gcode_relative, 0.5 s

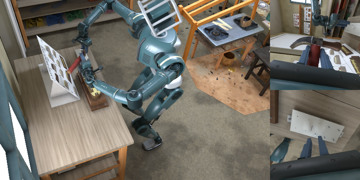R 409 -373 75, 0 0 -100, 51 -86 0, 20. L 499 -109 272, 0 -100 4, 11 -4 -99, 31. Base. Camera 763 1140 1476, -30 -57 -77, -91 40 7

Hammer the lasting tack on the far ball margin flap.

T2 G91 G1 X0.1 Y1.0 Z-7.0 A-0.1 B0.4 C0.0 S0.8
